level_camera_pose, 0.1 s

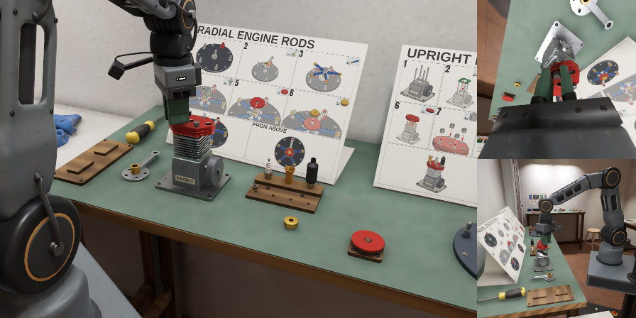R -112 330 777, 1 100 0, -39 0 92, 16. Base. Camera 488, 1 48 88, 100 -2 0
R472582444501600500461500592016 B500500500

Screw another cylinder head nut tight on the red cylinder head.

R472582444501600500421501561016
